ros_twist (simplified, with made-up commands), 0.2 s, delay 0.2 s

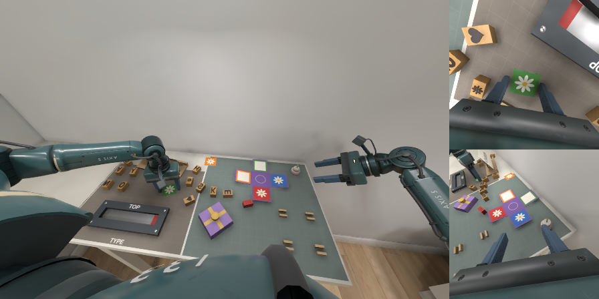R 551 -188 924, 13 78 -62, 99 -16 0, 70. L 377 341 832, 1 0 -100, -45 89 0, 61. Base. Camera 108 25 1334, 72 23 -65, 30 -95 0

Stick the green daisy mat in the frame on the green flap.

right_twist: {linear: {x: 0.000, y: 0.000, z: 0.000}, angular: {x: 0.00, y: 0.00, z: 0.00}}
right_gripper: {position: 0.070}
left_twist: {linear: {x: 0.001, y: -0.004, z: 0.020}, angular: {x: 0.00, y: 0.00, z: 0.00}}
left_gripper: {position: 0.058}
cmd_vel: {linear: {x: 0.000, y: 0.000}, angular: {z: 0.00}}
